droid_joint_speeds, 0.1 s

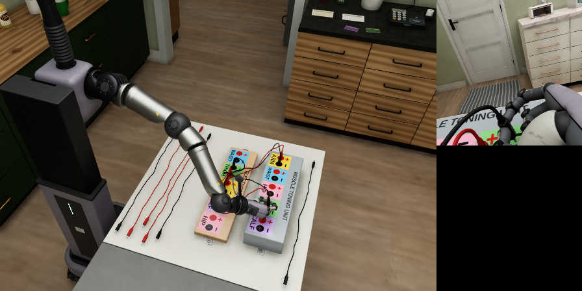R joints 144 100 -100 41 -44 61 139, -4 -783 113, 83 -27 -48, -34 -94 -7, 1, tips 14 29 89, 19 48 92, 6 38 52, -8 36 47. Torso joints 826. Base. Camera -839 -892 1185, 68 25 -69, 35 -94 1

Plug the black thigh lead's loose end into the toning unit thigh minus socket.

[-0.02, 0.25, 0.07, -0.36, 0.07, -0.04, 0.20, 0.99, 0.000, 0.000, 0.000, 0.000, 0.000, 0.000, 0.000, 0.000, 0.000, 0.000, 0.000, 0.000, 0.000, 0.000, 0.000, 0.00]
